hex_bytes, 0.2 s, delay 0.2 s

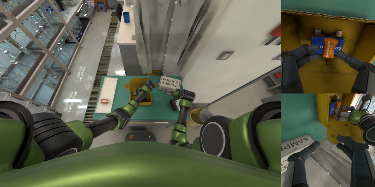R 217 744 391, -65 58 50, -73 -67 -16, 44, tips 0 -31 146, 12 30 147, -12 30 147. L -1 872 409, 0 100 6, -100 0 -3, 39, tips 0 28 130, 12 -27 131, -12 -27 131. Base. Head 0 63. Camera 931, 0 89 45, 100 0 0

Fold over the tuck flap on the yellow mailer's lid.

8149908B781F698A32A7180080080080080080080080080082498B7269718407EEB15800800800800800800800800800800800800800800
